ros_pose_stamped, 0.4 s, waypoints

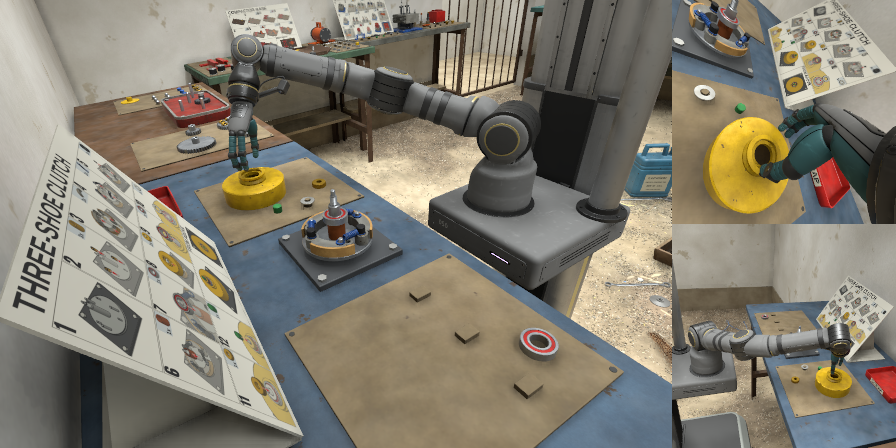R 520 -278 87, 0 0 -100, 71 71 0, 52, tips 13 7 105, 20 71 105, 6 71 106. Base. Camera 731 495 405, -39 -75 -54, -86 51 -8
pose: {position: {x: 0.5203, y: -0.2776, z: 0.0875}, orientation: {x: 0.382, y: 0.924, z: 0.000, w: 0.000}}
gripper: {position: 0.0517}
thumb: {thumb_x: 0.0128, thumb_y: 0.0070, thumb_z: 0.1045}
index: {index_x: 0.0204, index_y: 0.0712, index_z: 0.1053}
middle: {middle_x: 0.0056, middle_y: 0.0714, middle_z: 0.1055}
base: {forward: 0.0000, left: 0.0000, turn_left: 0.000}

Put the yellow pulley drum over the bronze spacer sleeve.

pose: {position: {x: 0.5213, y: -0.2800, z: 0.0517}, orientation: {x: 0.382, y: 0.924, z: 0.000, w: 0.000}}
gripper: {position: 0.0647}
thumb: {thumb_x: 0.0128, thumb_y: 0.0010, thumb_z: 0.1045}
index: {index_x: 0.0203, index_y: 0.0782, index_z: 0.1054}
middle: {middle_x: 0.0056, middle_y: 0.0784, middle_z: 0.1055}
